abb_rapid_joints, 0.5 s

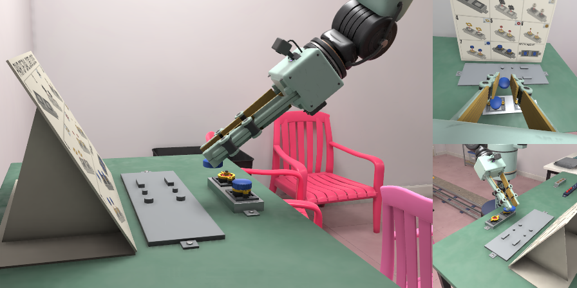R joints -33 55 97 104 36 37, 758 704 101, 12 76 -64, 99 -16 0, 33. Torso joints 147. Camera -75 957 293, 94 -28 -21, -29 -96 2
MoveAbsJ [-33.1,55.0,96.7,104.5,35.9,37.1], vmax, fine, tool0;
g_MoveTo 33.3;
Set_torso [147.4];

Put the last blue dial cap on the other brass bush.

MoveAbsJ [-28.3,57.8,92.6,99.8,37.5,39.2], vmax, fine, tool0;
g_MoveTo 0.9;
